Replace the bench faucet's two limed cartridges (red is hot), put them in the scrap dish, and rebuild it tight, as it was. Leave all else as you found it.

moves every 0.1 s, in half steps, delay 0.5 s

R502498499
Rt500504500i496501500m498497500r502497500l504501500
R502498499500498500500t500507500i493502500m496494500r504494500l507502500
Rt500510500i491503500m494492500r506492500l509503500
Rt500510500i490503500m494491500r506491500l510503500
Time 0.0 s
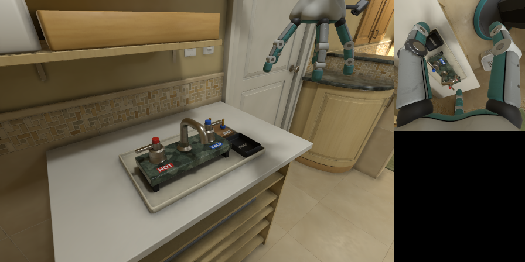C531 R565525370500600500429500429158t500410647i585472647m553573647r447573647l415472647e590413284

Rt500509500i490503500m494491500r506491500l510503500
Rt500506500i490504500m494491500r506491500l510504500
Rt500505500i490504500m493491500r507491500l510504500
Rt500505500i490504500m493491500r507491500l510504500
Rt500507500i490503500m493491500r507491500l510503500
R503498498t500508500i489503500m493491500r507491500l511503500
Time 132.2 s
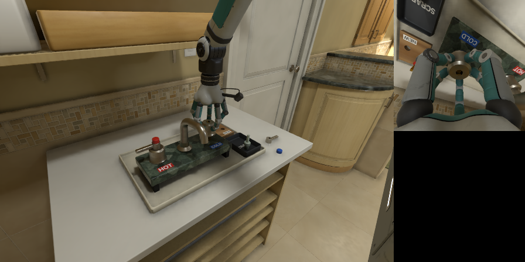C531 R512583404500600500402500480044t500471646i528491646m518524647r482525646l471491646e550446345

R502508499
R502508499
R502508499
R503508501i487507494m490486493r507487494l514505494
R503510501
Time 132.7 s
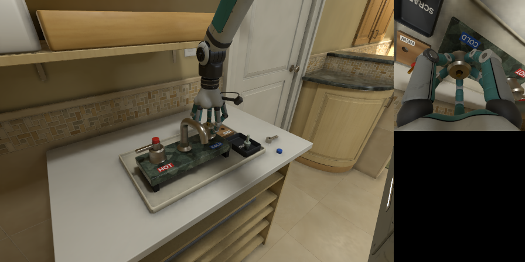C531 R512587404500600500402500480044t500471646i528491646m518524647r482525646l471491646e549447346

R502510499
R502506499
hold
hold
R502502496t500505498i494503497m496493497r504493497l507503497
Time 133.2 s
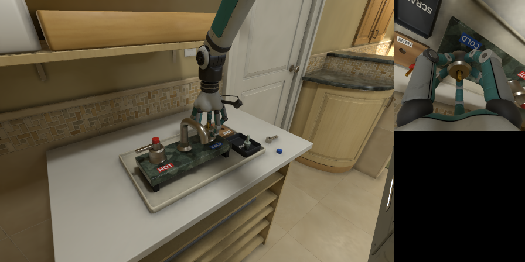C531 R512589404500600500402500480044t500471646i528491646m518524647r482525646l471491646e548449348

R502498496t500499500i499500500m500499500r501500500l501500500
R502498496500498500500i501500500m500501500r500501500l499500500
R503498498m500501500r500501500
Rt500499500i501500500m500501500r499500500l499500500
R503496498i501500500m501501500r499500500
R502484499t500494500i505499500m503504500r497504500l496499500
R504468499i505498500m504504500r496505500l495498500
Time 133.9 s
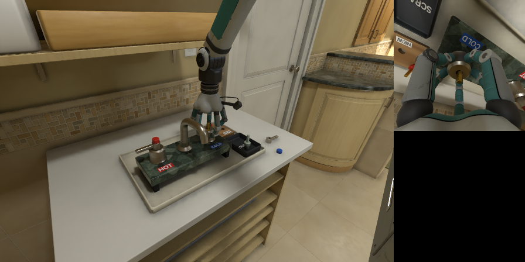C531 R512590404500600500402500480045t500470646i528491646m518525647r481525646l470490646e548450348

R518446505498496501500r498504500l496499500
R538434510498488501500r500501500l499500500
R566442519498478501500
R590464526498470501500i501500500
R602488530498464504500
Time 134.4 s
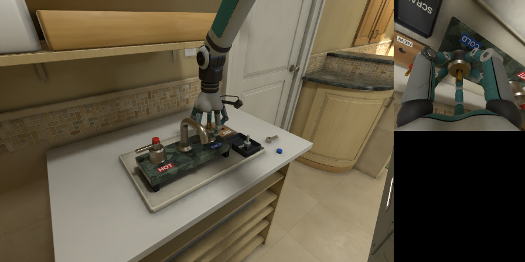C531 R512588404500600500402500480052t500466646i531490646m520528647r479528646l467489647e549449347

R603502532498458504500
R602518530499456503500
R599530530499454503500
R595538527501452504500
R593542527501452504500
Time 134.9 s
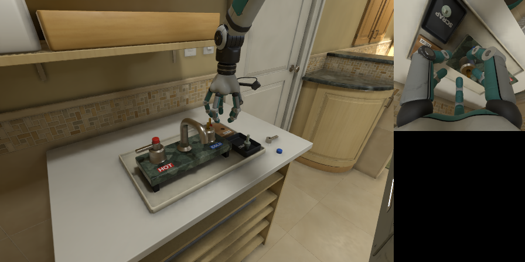C531 R528576408499600499407498462058t500463646i535489646m522530647r478530646l465489647e558440345

R591546528501454504500
R589550529501458504500
R587554529502460503500
R582558525502464503500
R563560518502474503500
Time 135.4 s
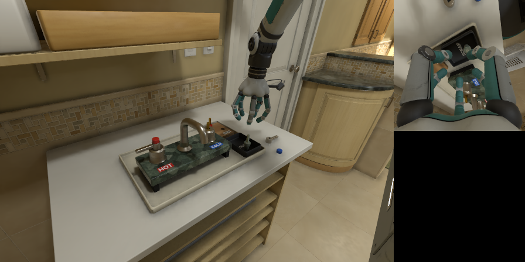C531 R554583417495600497431494428058t500463646i535489646m522530647r478530646l465489647e571443352

R542558513501482502500
R521546505500488500500
R507530500502494499500
R501514497
hold
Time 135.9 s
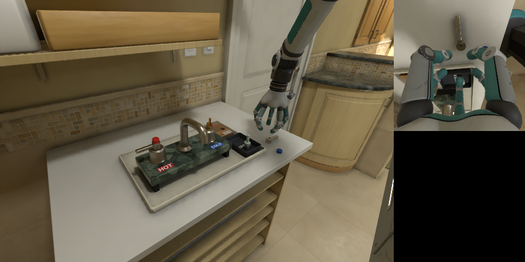C531 R576598425493600494461492408058t500463646i535489646m522530647r478530646l465489647e583455362

hold
hold
hold
hold
hold
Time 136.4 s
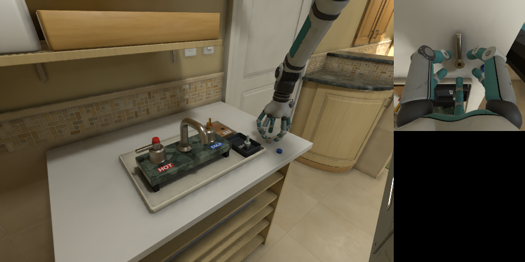C531 R580607426493600494468492406058t500463646i535489646m522530647r478530646l465489647e586464367

R498496497
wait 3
R498508497t500503500i497501500m497496499r502498500l503501500
R498516497t500504500i496501500m496495499r502496500l505501500
R497522495t500504500r502496500
R498520494t500504500i496501500m497496500r502496500l505501500
R499516496t500504500i496501500m497496500r503497500l505502500
R499506498t500504500i496501500r503497500l505502500
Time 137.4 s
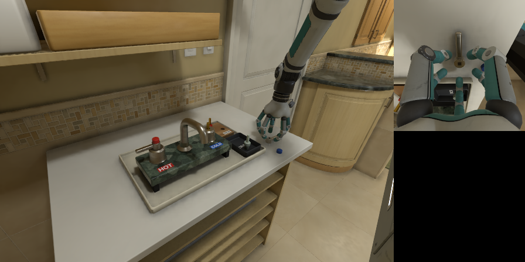C531 R580607426493600495468492406058t500463646i535489646m522530647r478530646l465489647e586464367

R501502497t500504500i496501500m497496500r503497500l505502500
Rt500504500i496501500m497496500r503496500l505502500
Rt500504500i496501500m497496500l505502500
Rt500504500i496501500m497496500r503496500l505502500
Rt500504500i496502500m497496500r503496500l505502500
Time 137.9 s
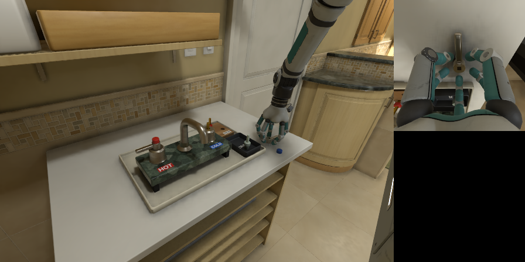C531 R579612425493600494468492406046t500469646i530490646m518525647r481525646l471490647e586467368

Rt500504500i496502500m497496500r503496500l505502500
Rt500504500i496502500m497496500r503496500l505501500
Rt500500501i500499500m497496500r503496500l506501500
Rt500499500i500499500m500499500r503496500l506502500
Rr503496500l501500499
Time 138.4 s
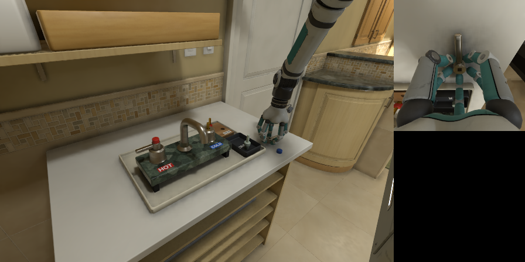C531 R579613425493600495468492406033t500475646i525492646m514519647r485521646l478493647e586468368

Rt500503499i498500499m498497498r501499499l504501498
Rt500508497i490503496m492490495r505492495l511504494
Rt500514494i482506491m488484490r509487490l518506489
Rt500515492i478507488m485481486r512483487l522508485
R499494498t500510495i486503493m489487491r508490493l516506490
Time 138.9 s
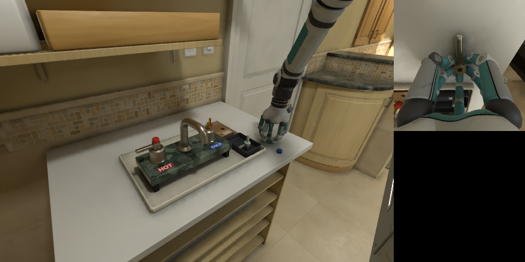C531 R579613425493600495468492406025t500477647i523493647m511516648r489516647l483494648e586468368

R499478498
R495458496
R480432492
R463416484t500510495i485503492m489486490r509490493l516507490
R442414479502502499500t500511494i483504491m487484488r510489491l518507488
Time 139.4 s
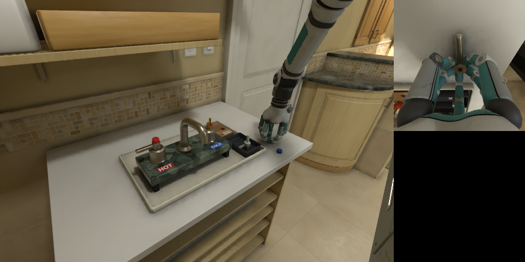C531 R579613425493600494468492406019t500481646i520494646m511514647r491513645l486495647e586468368

R425424471501502497500t500513493i481504490m486482487r511487490l520508487
R416434467502502496500i480504489m485482486l521508486
R413440467502502496500
R411442468501502497500r511487490
R411442468501502497500
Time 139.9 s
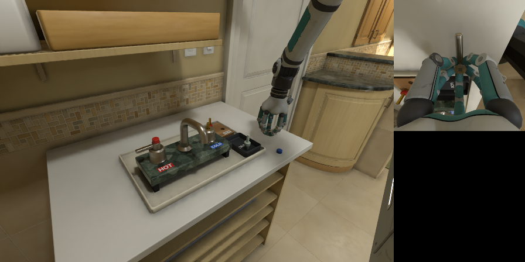C531 R575600424493600495468493406019t500481646i520494646m511514647r491513645l486495646e584458364

R410442469503502498500
R408446468503502498500
R407452469501502497500
R405460470501502497500
R406476471502502499500
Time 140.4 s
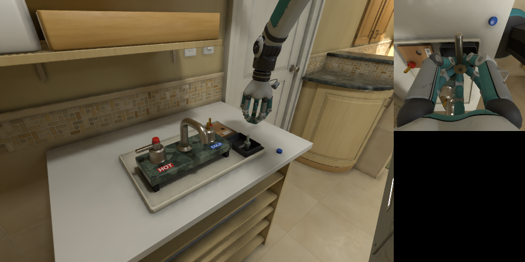C531 R553583416496600497466496406019t500481646i520494646m511514647r491513645l486495646e572443353

R412496473502502499500
R432520478
R453534488
R478532493m485482485r511488490l521509486
R493522497
